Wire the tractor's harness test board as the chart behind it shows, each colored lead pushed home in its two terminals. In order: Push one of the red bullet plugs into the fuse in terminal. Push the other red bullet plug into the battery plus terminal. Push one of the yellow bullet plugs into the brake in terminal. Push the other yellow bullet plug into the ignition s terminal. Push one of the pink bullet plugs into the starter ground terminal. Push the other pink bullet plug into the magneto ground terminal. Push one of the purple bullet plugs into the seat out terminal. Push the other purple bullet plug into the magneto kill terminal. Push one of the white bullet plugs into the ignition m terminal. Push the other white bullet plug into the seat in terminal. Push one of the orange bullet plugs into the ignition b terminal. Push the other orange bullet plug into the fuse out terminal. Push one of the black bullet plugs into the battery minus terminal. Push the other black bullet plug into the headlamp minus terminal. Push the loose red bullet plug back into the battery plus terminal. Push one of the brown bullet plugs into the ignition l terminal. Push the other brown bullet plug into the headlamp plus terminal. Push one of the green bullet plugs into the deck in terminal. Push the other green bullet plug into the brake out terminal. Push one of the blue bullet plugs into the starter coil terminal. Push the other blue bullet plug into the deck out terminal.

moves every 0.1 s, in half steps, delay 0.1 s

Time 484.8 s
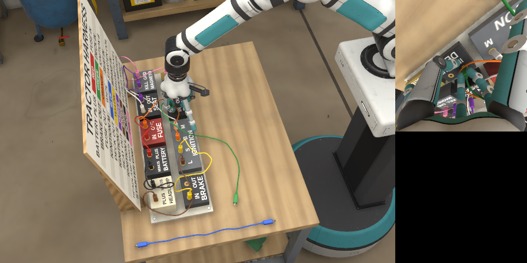C557 R467776460491600498402491481021t500482647i613463629m511516648r489515647l387464629e558657464

hold
Rm475496489r523494488
Rm475495488
hold
R504496502t500499500m476496488
R509502503t500495500m478499488r521497488
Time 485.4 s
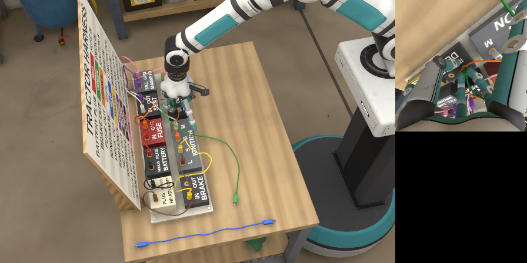C557 R468776460492600498402492481022t500482647i613463629m511516648r489516648l387464629e558656464

R515508504t500492500m481502488r518500488
R518508505t500490500m484506489r515504489
R518506505t500489500m487508490r512506490
R515502504t500489500m490509492r509507492
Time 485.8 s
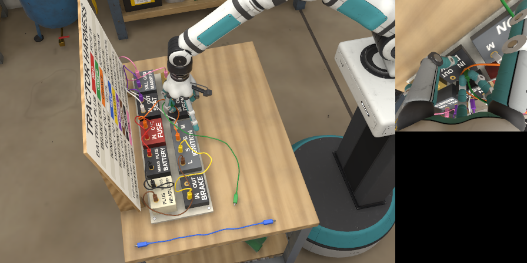C557 R470777460491600498402491481043t500470647i613463629m512527644r489526644l387464629e559655465

R512500504t500490500m491510493r507508493
R509500503t500494500m494506496r504505495
R509498503m495504498r503503497
R509496503m496502500r502501500
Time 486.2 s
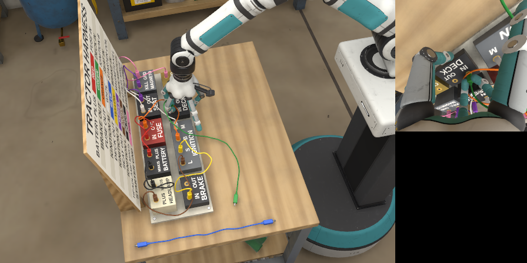C557 R472778461492600498402492481058t500462647i613463629m512535642r488534641l387464629e559654465

R511498502m498500501r501499501
R511498502m499499501r500498502
R509500503m500497502r499497502
R507502503m501496502r498497502
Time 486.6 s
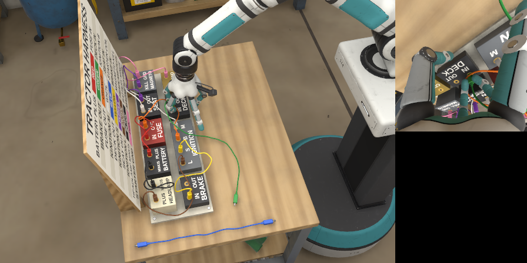C557 R474778461492600498402492481059t500462647i613463629m513536644r486533644l387464629e560653465

R506502501m502496502r495497503
Rm503497502r493498503
Rm507497501r494498502
R504494502m507498501r496499501
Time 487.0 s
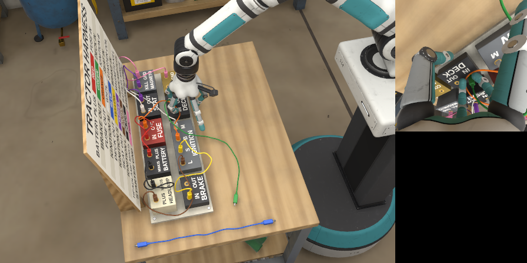C557 R474778461492600498402492481058t500462647i613463629m517532646r480531647l387464629e560653465

R507488503
R507478503m503500500r499500500
R504470502
R501476502m501500500
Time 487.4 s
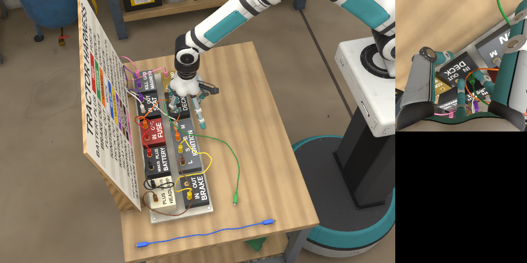C557 R475773461492600498402491481060t500462647i613463629m522531646r478531647l387464629e562651465

hold
hold
hold
R502478499501510497500t500502500m499499500r501498500
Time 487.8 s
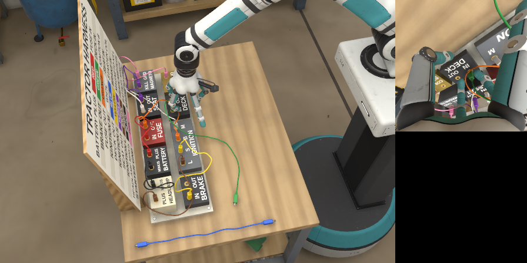C557 R475773461492600499402492482060t500462647i613463629m522531646r478531647l387464629e563650465

R504456495502520492500t500505500m497496500r503496500
R508444490501526487500t500505500m495493500r503496500
R512444482500532486500t500505500m497496500r503496500
R517448472499534484500t500505500m497496500r503496500
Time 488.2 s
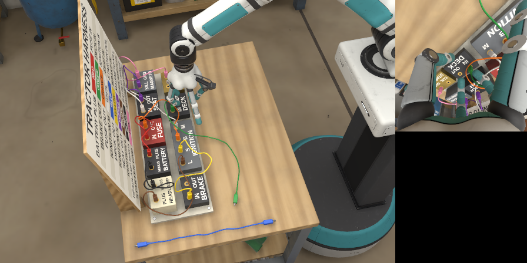C557 R476762459500600500400500501049t500467647i613463629m519526647r481527647l387464629e565648464

R521456464499532484500t500501500m500499500r501499500
R524468457497532485500t500509496i499501501m495493497r505493497l502501502
R528476452497532485500t500502500i500500499m499499500r501499500l499500500
R529484449494532485500t500504499i499500500m498497499r502497499l500500501
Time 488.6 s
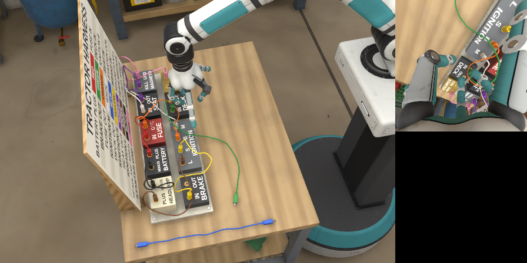C557 R482755447512599496405513528038t500474645i612464630m516522645r484522646l387464629e566647461

R529492449494532485500t500509496i496501503m495493496r506492496l504501503
R530498448493534486500t500499501i501500499m500501501r500500501l500499500
R530502448494534487500t500502500i501500500m499499500r501498500l500499500
R531504450491532487500t500493504m503504503r497504503l497499498
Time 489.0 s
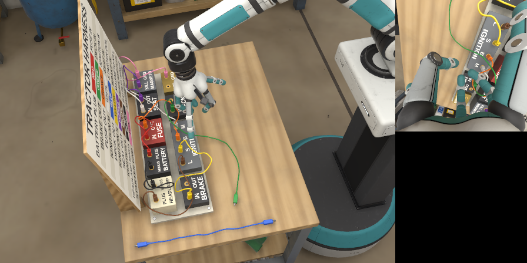C557 R488755437520597489416523548033t500476645i612464630m515520645r486520645l388463630e566648458

R531506450489532488500i501500499r498503501
R530508451489532488500t500496501
R530510451489532488500
R530514451488534489500
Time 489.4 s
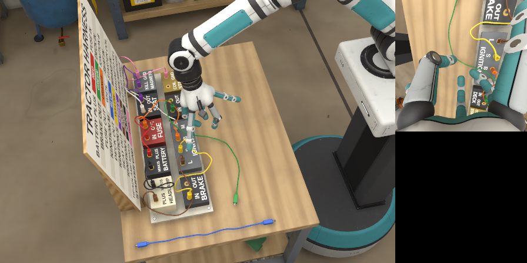C557 R495757425525594477433534565040t500472647i612464630m516522646r484522646l389464631e567647456

R530514451489534491500
R532514452487532492500
R532514452487532492500
R529516454486534493500
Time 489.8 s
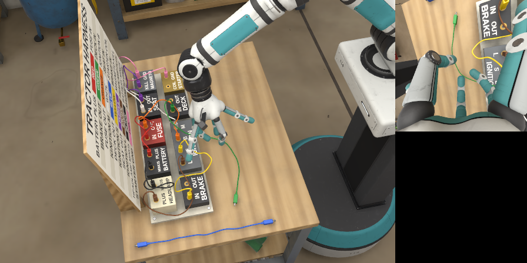C557 R501760413523590462454544577040t500472646i612464629m516522647r484523646l389464631e569646454

R528516452486532493500
R531518453486532493500
R531520453485534496500
R528520452484534498500
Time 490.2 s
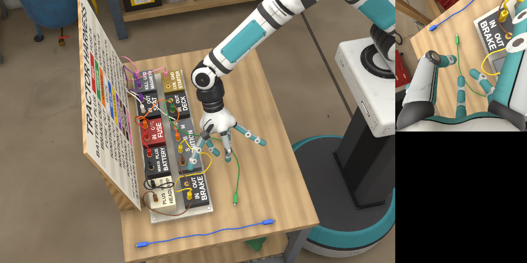C557 R507765401516584448477554581040t500472646i612464629m516522647r484523646l389464631e571644453

R528522452484532498500
R527526455484532498500
R526530456484532498500
R522534458483532500500
